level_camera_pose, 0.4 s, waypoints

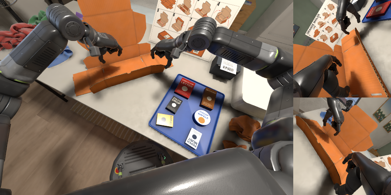R 77 376 404, -8 99 7, -74 -11 67, 45, tips 14 5 122, 15 88 122, 6 44 74, -10 40 66, -21 39 60. L -156 367 412, -13 98 15, -76 0 -64, 46, tips 13 -6 122, 15 -88 122, 6 -44 75, -10 -40 66, -22 -39 60. Base. Camera 1245, 3 88 47, 100 -4 0
R519594351492599507426489567045t500500500i500500500m500500500r500500500l500500500 L461592353487598515424500436046t500500500i500500500m500500500r500500500l500500500 B500500500

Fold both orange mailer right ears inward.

R519606353500600500426500567046r500500501 L459610359487598516423500437045i501500500
